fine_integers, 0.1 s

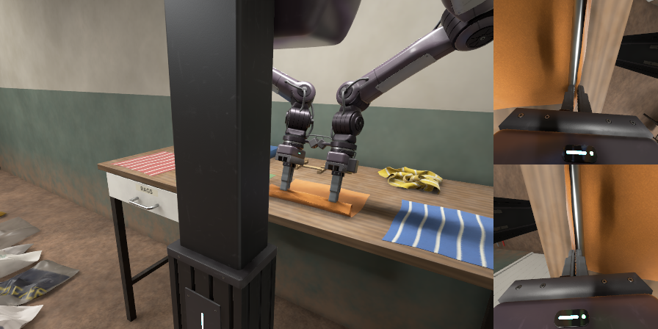R 285 -74 890, -32 0 -95, 95 0 -32, 2. L 289 75 890, -33 0 -94, -94 0 33, 7. Base. Camera -460 -284 1202, 80 53 -28, 56 -83 0
28538,-7407,89040,-20475,-20406,3444,203,28876,7512,89006,20448,-20380,-3482,676,0,0,0

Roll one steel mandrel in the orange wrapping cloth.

29251,-7373,89040,-19970,-19895,4305,519,29584,7524,89006,19977,-19899,-4303,542,2,3,-3
